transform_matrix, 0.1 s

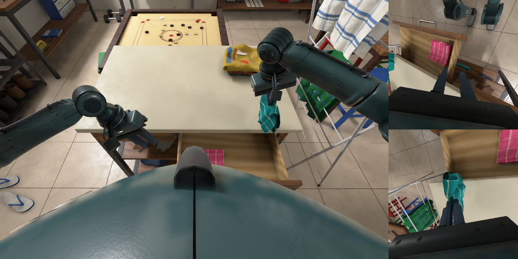R 512 -253 927, 8 -32 -94, -7 94 -32, 4. L 390 145 868, -1 -46 -89, 0 89 -46, 28. Base. Head 0 55. Camera 101 0 1352, 57 0 -82, 0 -100 0
right matrix: -0.994 -0.070 0.079 0.512 -0.091 0.943 -0.319 -0.253 -0.053 -0.325 -0.944 0.927; gripper: 0.004
left matrix: -1.000 -0.003 -0.006 0.390 0.000 0.887 -0.463 0.145 0.007 -0.463 -0.887 0.868; gripper: 0.028
base: 0.000 0.000 0.000
head: 0.001 0.961

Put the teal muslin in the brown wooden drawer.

right matrix: -0.996 -0.053 0.073 0.495 -0.075 0.936 -0.345 -0.276 -0.050 -0.349 -0.936 0.926; gripper: 0.000
left matrix: -1.000 -0.003 -0.006 0.390 0.000 0.887 -0.462 0.145 0.007 -0.462 -0.887 0.868
